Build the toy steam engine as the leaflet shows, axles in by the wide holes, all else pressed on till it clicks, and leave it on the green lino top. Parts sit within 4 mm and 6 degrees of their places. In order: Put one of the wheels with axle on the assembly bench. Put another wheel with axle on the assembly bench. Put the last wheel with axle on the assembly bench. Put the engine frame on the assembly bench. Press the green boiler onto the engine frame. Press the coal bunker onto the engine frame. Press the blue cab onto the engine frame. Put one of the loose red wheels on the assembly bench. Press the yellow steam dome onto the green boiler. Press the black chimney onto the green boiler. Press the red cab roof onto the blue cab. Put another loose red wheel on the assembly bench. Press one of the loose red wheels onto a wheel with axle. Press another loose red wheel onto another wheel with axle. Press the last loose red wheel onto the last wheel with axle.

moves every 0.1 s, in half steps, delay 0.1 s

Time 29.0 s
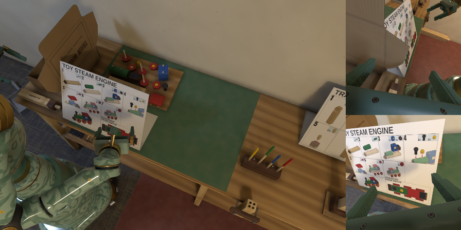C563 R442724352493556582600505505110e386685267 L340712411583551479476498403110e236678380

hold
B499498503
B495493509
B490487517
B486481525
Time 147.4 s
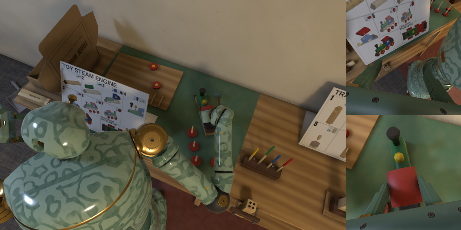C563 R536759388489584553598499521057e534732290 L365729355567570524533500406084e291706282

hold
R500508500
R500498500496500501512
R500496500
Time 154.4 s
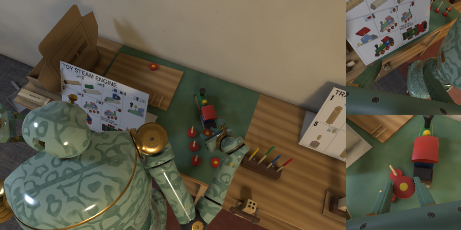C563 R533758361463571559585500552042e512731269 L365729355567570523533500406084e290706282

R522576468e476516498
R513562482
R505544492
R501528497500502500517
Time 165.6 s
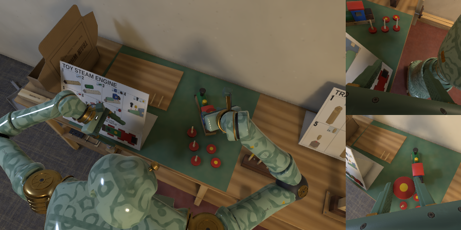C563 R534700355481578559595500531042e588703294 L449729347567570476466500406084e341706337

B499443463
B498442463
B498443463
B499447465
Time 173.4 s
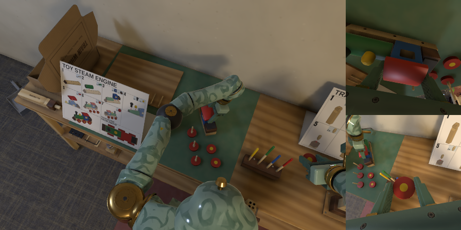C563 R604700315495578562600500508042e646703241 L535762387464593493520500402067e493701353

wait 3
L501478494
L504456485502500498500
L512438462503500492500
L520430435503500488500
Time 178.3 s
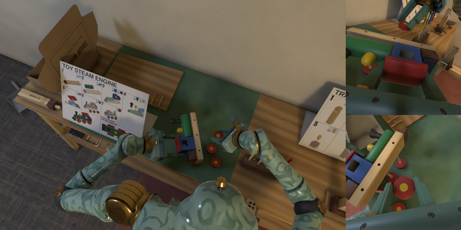C563 R541745354454578543569501572042e610729281 L505753345593536511512500401067e401742291

L496508498503500488500
L498504498501500492500
hold
hold
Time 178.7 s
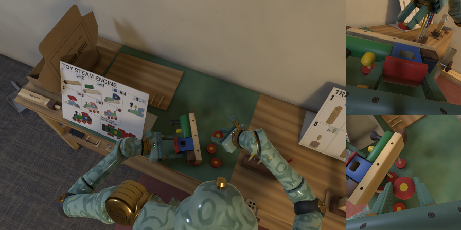C563 R541745354454578543569501572042e610729281 L504755345595528510511499401067e403745286

hold
L500496500502500498500
L500500498
L500508498
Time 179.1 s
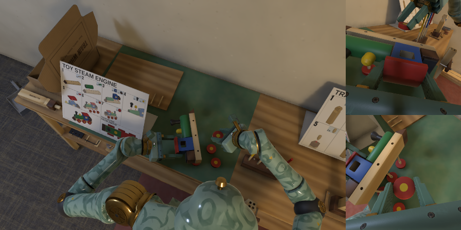C563 R541745354454578543569501572042e610729281 L504755345595528510510499401067e403745287

L500510498502502498500
L500506498
hold
hold
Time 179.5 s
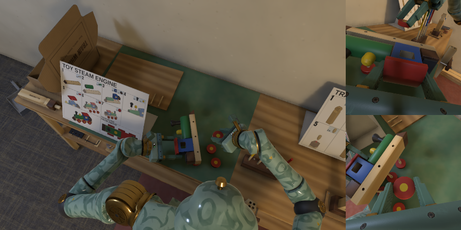C563 R541745354454578543569501572042e610729281 L504758345596528509509499400067e404746286

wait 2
L500502498
L500508498
L498508500
L498508500
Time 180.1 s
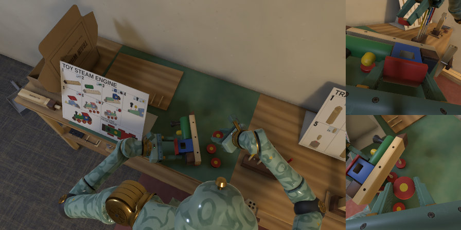C563 R541745354454578543569501572042e610729281 L504759345596528509510500400067e404746285

L500508498
L502508498
L500508500
L500508500
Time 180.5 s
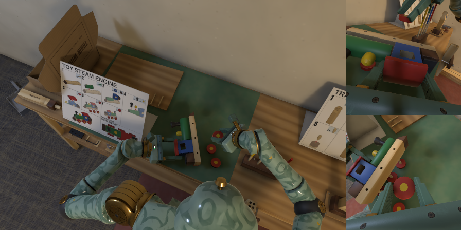C563 R541745354454578543569501572042e610729281 L504762345596528509510499400067e404747285

L500508498
L500508498
L500508498
L500508500
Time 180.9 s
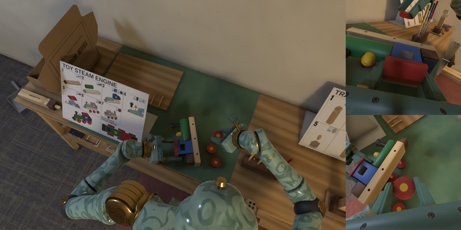C563 R541745354454578543569501572042e610729281 L504764345596528509509499400067e405748284

L500508500
L500508500
L500508498
L500508498
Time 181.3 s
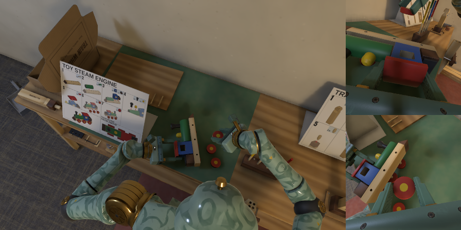C563 R541745354454578543569501572042e610729281 L504766345596528509509499400067e406748284

L498508500
L498508500
L500508498
L502508498
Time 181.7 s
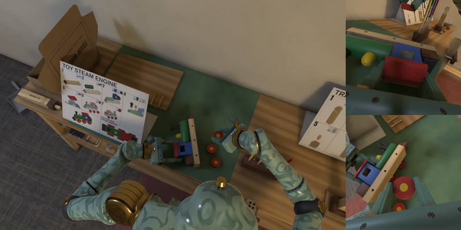C563 R541745354454578543569501572042e610729281 L504769345596528509509500400067e406749284

L500508500
L500508500
L500508498
L500506498
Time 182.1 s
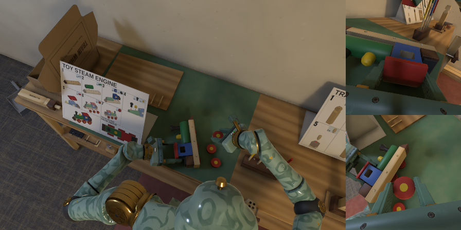C563 R541745354454578543569501572042e610729281 L504771345596528509509500400067e407750283

L500508498
L500508500
hold
hold
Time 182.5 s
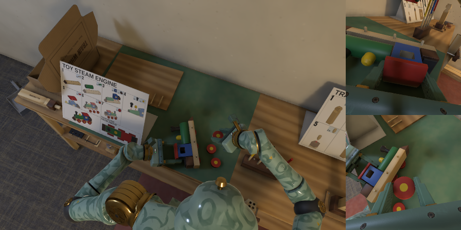C563 R541745354454578543569501572042e610729281 L504773345596527509509499400067e408751283

R498500498
R486508498500496500500
R470520500500492500500
R454532500500488500500
R441540497502486500500
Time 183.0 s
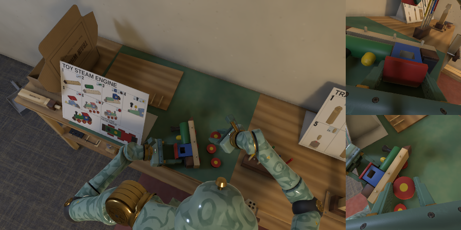C563 R537747354453578541567501574042e608730282 L504773345596527509509499400067e408751283

R439540497502486500500
R443538497500486500500
R455528497500488500500
R472518499502492500500
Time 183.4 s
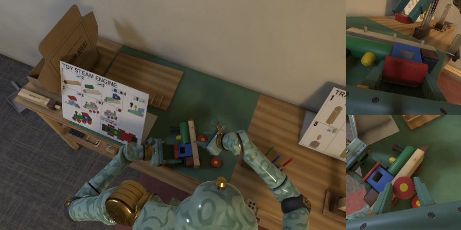C563 R525756354449578536558501581042e600734284 L504773345596527509509499400067e408751283

R488508499
R496502498
hold
hold
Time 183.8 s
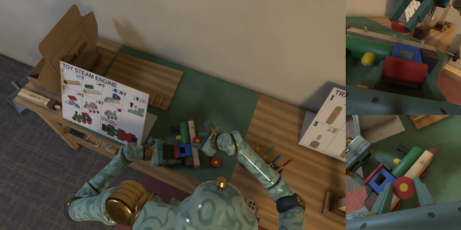C563 R521759354447578535555500583042e598735285 L504773345596527509509499400067e408751283

R492500503
R487502508
R485504508
R489502505
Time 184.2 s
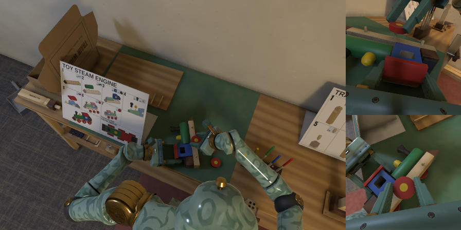C563 R519759355447578535555500583042e596735285 L504773345596527509509499400067e408751283

R494502503
R498504500
R500506500
R500508500
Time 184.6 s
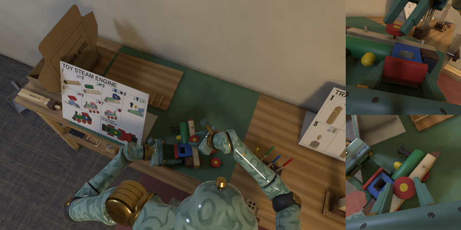C563 R518760355447578535556500583042e595735286 L504773345596527509509499400067e408751283

R500510498
R500512498
hold
hold
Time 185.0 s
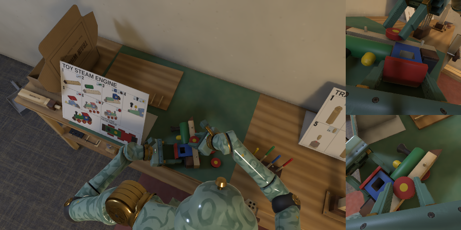C563 R517763355447578535555500583042e594737285 L504773345596527509509499400067e408751283

hold
R500500498500500500513
hold
hold
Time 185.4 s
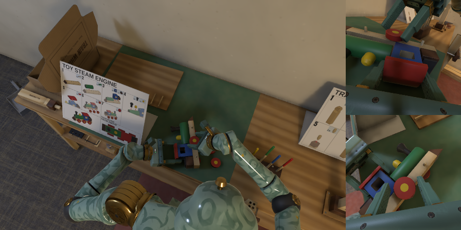C563 R517763355447578535556500583055e594737285 L504773345596527509509499400067e408751283

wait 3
R500490500
R500482500
R500480500
R500482500e497496504
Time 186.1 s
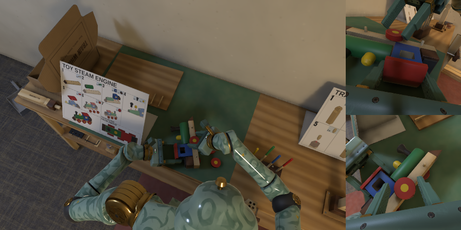C563 R518761355447578535556500583055e595736286 L504773345596527509509499400067e408751283

hold
hold
hold
R500500498500500500461
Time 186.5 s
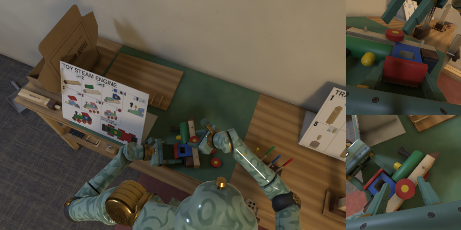C563 R518759356447578535556500583055e594735286 L504773345596527509509499400067e408751283

hold
hold
hold
R500502500
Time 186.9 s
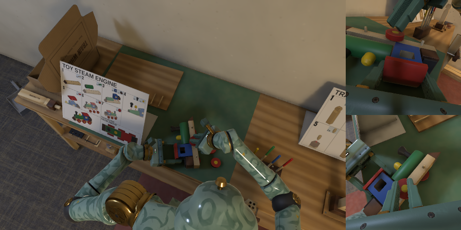C563 R518759356447578535556500583016e594735286 L504773345596527509509499400067e408751283

R500508500
R500514498
R500514498
R502516500
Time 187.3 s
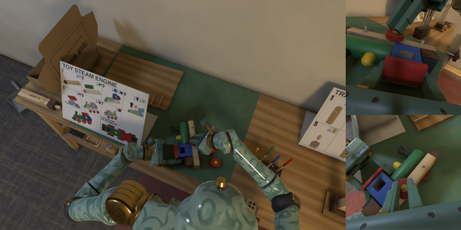C563 R517761356447578535555500583016e594736286 L504773345596527509509499400067e408751283

R502522500
R502524500
L500498500500500500500
R502518500
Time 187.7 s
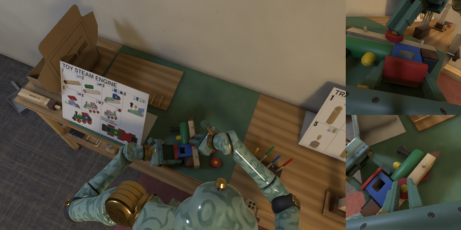C563 R517761356446577536555500583016e594737285 L504773345596528509510500400067e408751283

R502510500
R500500500
R500494500
R500490500
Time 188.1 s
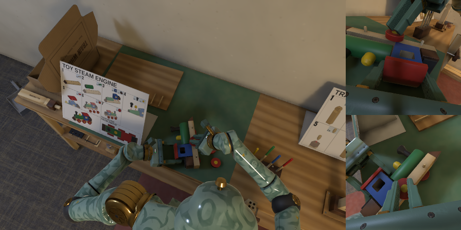C563 R518761356447577535555501583016e594737285 L504773345596528509509499400067e407751283

hold
hold
hold
R509482493
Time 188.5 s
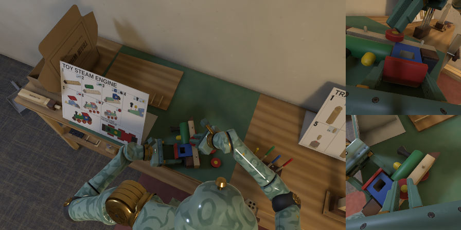C563 R518760356447578535556500583016e594736286 L504773345596528509509499400067e407750283

R519470488500504500500
R538486481500514500500
R556510477500524500500
R565526474500530500500e556516459
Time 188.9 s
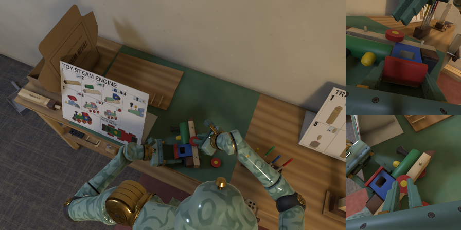C563 R522756353449578537560500580016e599735284 L504773345596528509509499400067e407750283

R565532474500532500540e558508459
R561532475498530500540e547512458
R556528477498526500540e540510461
R542520483500520500500e533500472
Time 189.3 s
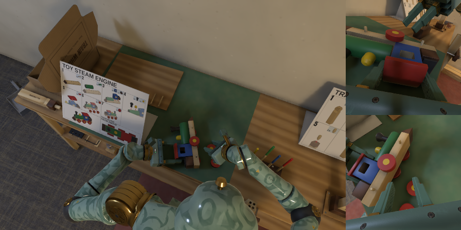C563 R536763348459578548577500564052e610738275 L504773345596528509509499400067e407750283

R527514489500514500500e522496483
R511506495e511496493
R504502498
hold
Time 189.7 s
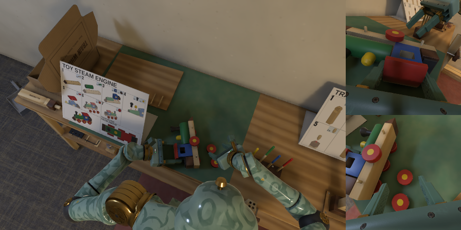C563 R543766345465578552583501555061e616738271 L504773345596528509510499400067e407750283

hold
R493514509
R488532520
R485544526
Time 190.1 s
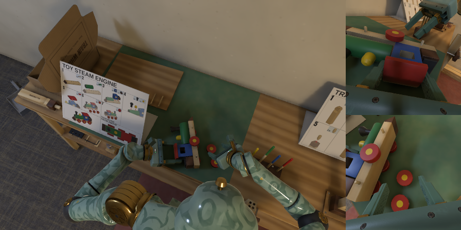C563 R542769347465578552583501556061e615738271 L504773345596528509510499400067e407750283

R483548528
R485542524
R488530514
R495514507
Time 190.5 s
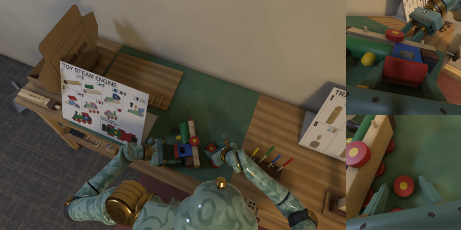C563 R539778352465578552583501556061e609743273 L504773345596528509509499400067e407750283

hold
hold
R500500498500500500460
R500500498500500500460
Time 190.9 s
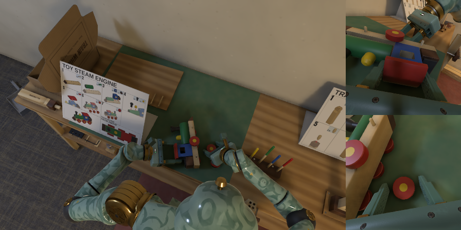C563 R538779353465578552583501556059e607743273 L504773345596528509510499400067e407750283

R500498498500500500460
R500498500500500500490
R500498500500500500490
R500498498500500500490
hold
R500500500
hold
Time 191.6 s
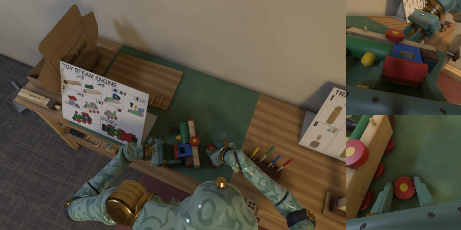C563 R538780353465578552583501555042e607743273 L504773345596528509510499400067e407750283

hold
hold
R500478498
R498456500
R493434507e512450533
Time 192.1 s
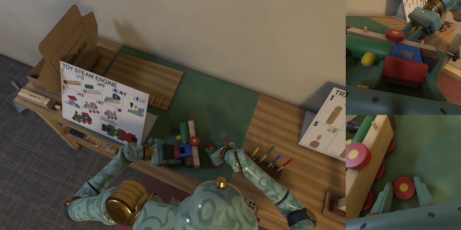C563 R538776353465578552583501555042e608743273 L504773345596528509509499400067e407750283

R484418514e505438544
R469416526500502500500e488432554
R452424540e469430560
R440440552
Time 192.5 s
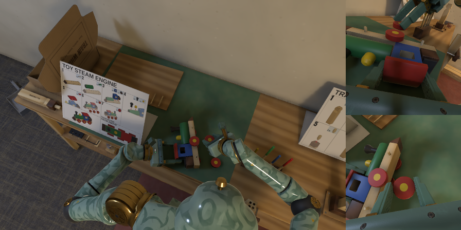C563 R533760358465578552584501555042e608731282 L504773345596528509510499400067e407751283

R432458558e430454551
R436486558502502502500e428466541
R447512549e435486528
R467528530e459498513
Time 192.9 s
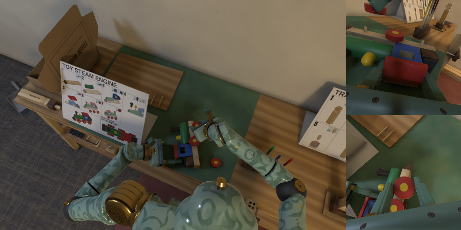C563 R519754370466578552584501554042e594719294 L504773345596528509510499400067e407750283

R487530512e484500504
R500520500e498502500
R502508498500500500500e502502500
hold
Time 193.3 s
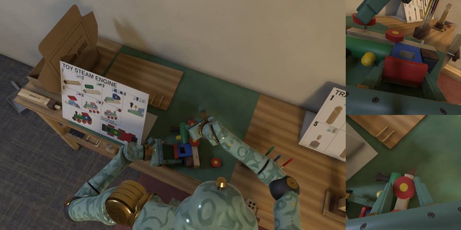C563 R516759373465578553584501554042e589719295 L504773345596528509510499400067e407750283

hold
R500500498
R500504498
hold
R502504500
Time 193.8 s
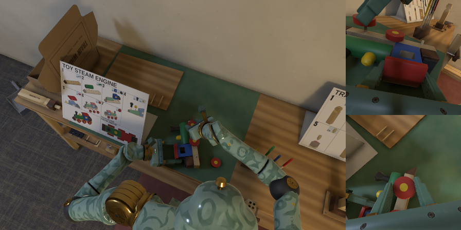C563 R516759373466578553584501554042e589719295 L504773345596528509510499400067e407750283

R502506500
R500508498
R500512498
R500514498
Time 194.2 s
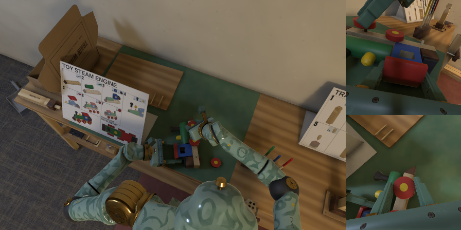C563 R517761373466578553584501554042e588720295 L504773345596528509510499400067e407750283

hold
hold
hold
R500498500500500500512
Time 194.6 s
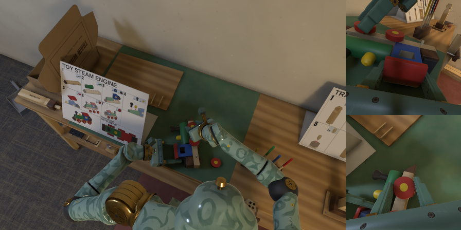C563 R517763373466578553584501554042e588721295 L504773345596528509509499400067e407750283

hold
hold
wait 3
R500492498
R500484498
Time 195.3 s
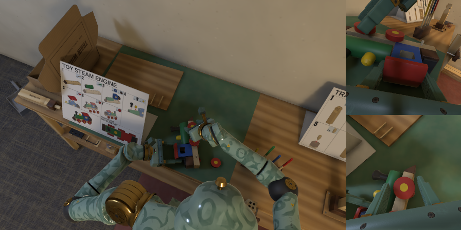C563 R517763373465578553584501554054e588721295 L504773345596528509509499400067e407750283

R500482498
R500486498
R500492500
hold
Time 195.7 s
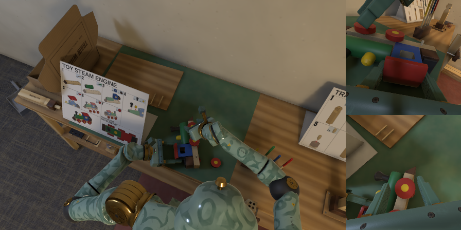C563 R517760373466578553584501554054e589720295 L504773345596528509510499400067e407750283

hold
R500498498500500500461
hold
hold
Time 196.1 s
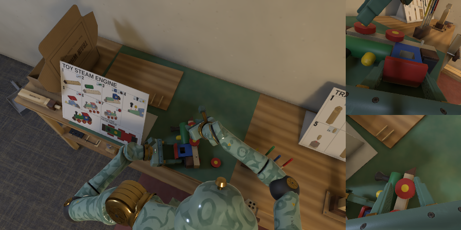C563 R517759373465578553584501554028e589719295 L504773345596528509510499400067e407750283

hold
R500502500
R500506500
R500512498
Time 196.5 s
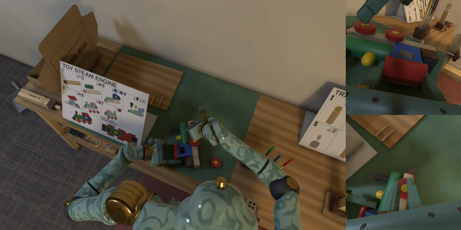C563 R517760373466578553584501554015e589719295 L504773345596528509510499400067e407750283

R500514498
R502514498
R502520500
R500526500
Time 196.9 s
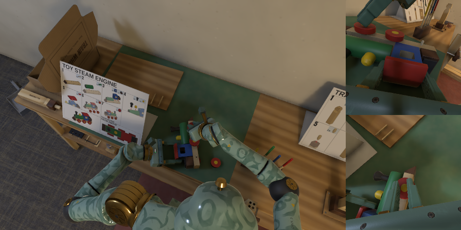C563 R516761373465577553584501554015e589721295 L504773345596528509510499400067e407750283

hold
hold
R502514500
R502506500
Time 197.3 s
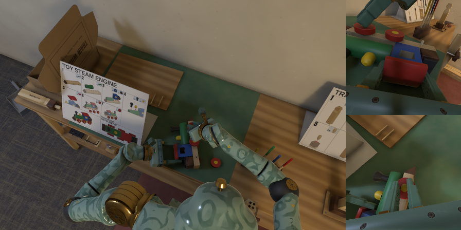C563 R516761373465577554584501554015e589721295 L504773344596528509510499400067e407750283

R500498500
R500492500
hold
R500496498
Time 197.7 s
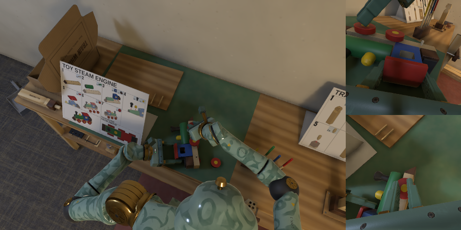C563 R517760373465578553584501554015e589720295 L504773345596528509509499400067e407751283

hold
hold
R505482491
R512470480
R527478458500496500500
